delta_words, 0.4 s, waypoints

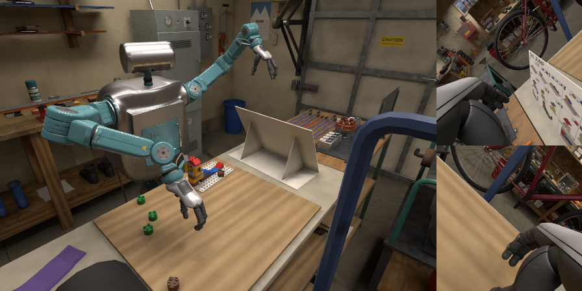R -77 554 592, 0 100 0, 72 0 -70, 44, tips 15 17 124, 24 76 125, 7 76 126. L 221 250 1276, 0 100 0, -73 0 68, 96, tips 15 12 123, 21 -106 124, 4 -106 125. Base. Camera 657, 0 45 89, 100 -1 0

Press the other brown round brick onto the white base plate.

R left 19 up 5 near 77 cw 26 open 1t500500500i500500500m500500500 L right 0 B500500500
